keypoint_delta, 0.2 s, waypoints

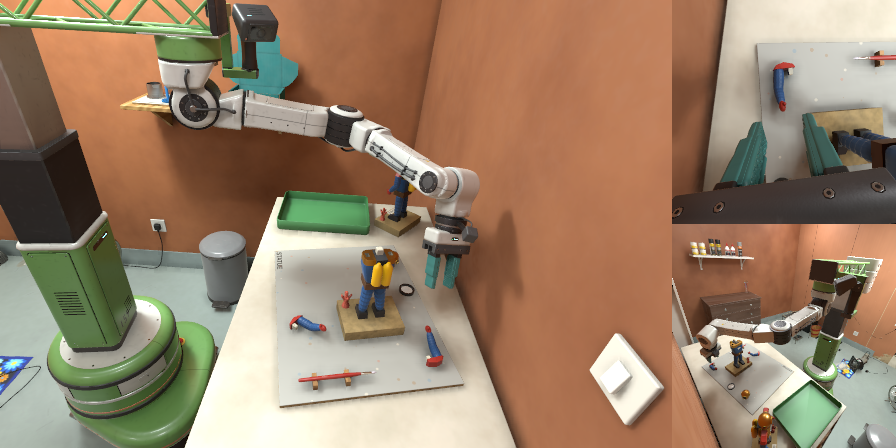R 273 533 621, -7 92 -38, -95 -18 -27, 40. Base. Camera 699, 3 53 85, 100 -6 0

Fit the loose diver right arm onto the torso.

R503537457503508537504514532 B500500500
